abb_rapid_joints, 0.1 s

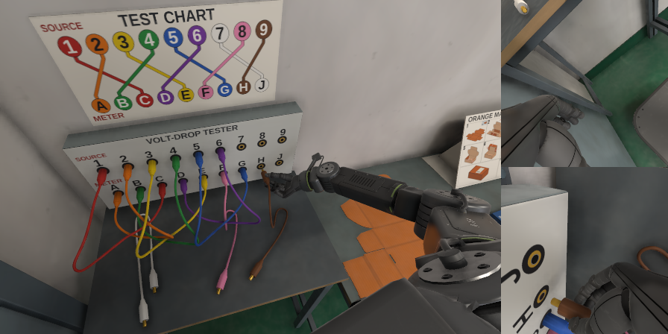R joints 26 56 -51 71 138 -34 89, 556 -307 974, 67 73 9, 5 8 -100, 14, tips 13 26 104, 20 52 105, 5 53 105, -9 36 47, -18 35 43. L joints -52 5 0 114 0 -45 0, 124 222 793, -34 7 -94, -94 4 34, 81, tips 13 10 103, 18 -89 104, 3 -90 105, -11 -90 102, -24 -88 86. Torso joints 905. Base. Head -26 47. Camera 123 -36 1574, 61 -30 -73, -43 -90 0
T_ROB_R: MoveAbsJ [25.6,55.9,-51.3,71.4,137.8,-33.6,88.6], vmax, fine, tool0;
T_ROB_R: g_MoveTo 13.8;
T_ROB_R: Set_thumb [12.7,25.9,104.3];
T_ROB_R: Set_index [19.8,52.2,104.9];
T_ROB_R: Set_middle [4.6,52.5,105.0];
T_ROB_R: Set_ring [-8.5,36.2,47.1];
T_ROB_R: Set_little [-18.3,34.8,42.6];
T_ROB_L: MoveAbsJ [-51.8,4.8,-0.1,114.3,0.1,-45.4,0.3], vmax, fine, tool0;
T_ROB_L: g_MoveTo 80.6;
T_ROB_L: Set_thumb [12.8,10.4,103.3];
T_ROB_L: Set_index [17.7,-89.2,104.2];
T_ROB_L: Set_middle [3.4,-89.6,105.3];
T_ROB_L: Set_ring [-10.5,-90.1,102.1];
T_ROB_L: Set_little [-23.7,-88.0,85.7];
Set_torso [904.5];
Set_base [0.0,0.0,0.0];
Set_head [-25.7,47.0];

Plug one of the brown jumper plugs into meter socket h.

T_ROB_R: MoveAbsJ [25.4,55.4,-50.7,70.7,138.0,-34.0,87.4], vmax, fine, tool0;
T_ROB_R: g_MoveTo 0.6;
T_ROB_R: Set_thumb [14.8,44.1,98.2];
T_ROB_R: Set_index [18.6,43.9,102.1];
T_ROB_R: Set_middle [4.2,42.9,100.4];
T_ROB_R: Set_ring [-9.0,35.8,46.7];
T_ROB_R: Set_little [-18.0,34.8,42.5];
Set_base [-0.1,0.0,0.0];
